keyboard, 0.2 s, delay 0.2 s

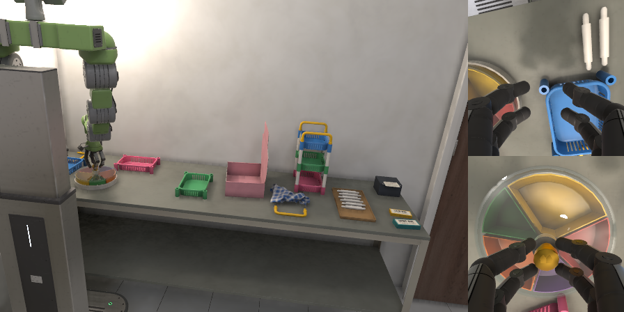R -716 777 1815, 0 100 0, -86 0 50, 22, tips 18 -19 147, 18 19 146, -18 19 146, -18 -19 147. L -909 731 1795, 0 100 0, -94 0 34, 39, tips 18 28 147, 18 -28 147, -18 -28 147, -18 28 147. Base. Camera 1635, 2 35 94, 100 -5 0

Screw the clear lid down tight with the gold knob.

R> q24
